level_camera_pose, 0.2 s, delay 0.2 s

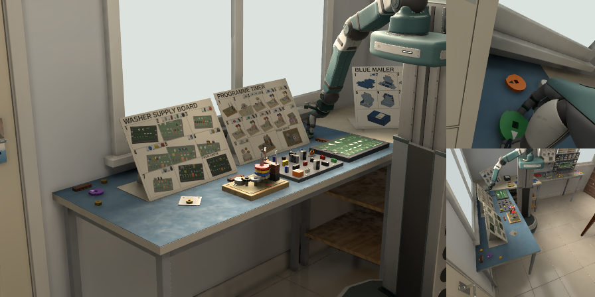R 375 829 2794, -23 97 -1, -5 0 100, 29, tips 15 16 125, 15 76 126, 6 44 70. Base. Camera 1625, 0 31 95, 100 1 0
R594707949477597499495500600029t500500500i500500500m500500500 B500500500

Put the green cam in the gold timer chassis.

R594707949478597499495500600028t500499500i500499500m500500501
